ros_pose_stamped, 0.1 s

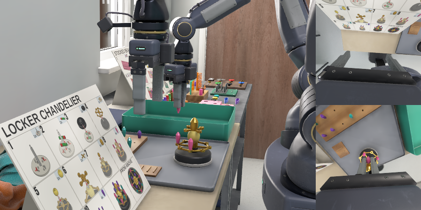R 442 -188 175, 1 0 -100, -37 -93 0, 12. L 400 280 281, 0 0 -100, 0 -100 0, 110. Base. Camera 167 1071 461, 26 -94 -22, -96 -27 2
right_pose: {position: {x: 0.4423, y: -0.1883, z: 0.1752}, orientation: {x: -0.982, y: 0.190, z: -0.003, w: 0.000}}
right_gripper: {position: 0.0122}
left_pose: {position: {x: 0.3999, y: 0.2802, z: 0.2808}, orientation: {x: 1.000, y: 0.000, z: -0.001, w: 0.001}}
left_gripper: {position: 0.1100}
base: {forward: 0.0000, left: 0.0000, turn_left: 0.000}

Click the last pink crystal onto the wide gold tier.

right_pose: {position: {x: 0.3901, y: -0.1754, z: 0.1883}, orientation: {x: -0.981, y: 0.194, z: 0.001, w: -0.002}}
right_gripper: {position: 0.0002}
left_pose: {position: {x: 0.4000, y: 0.2800, z: 0.2808}, orientation: {x: 1.000, y: 0.000, z: -0.001, w: 0.000}}
base: {forward: -0.0001, left: -0.0001, turn_left: 0.000}
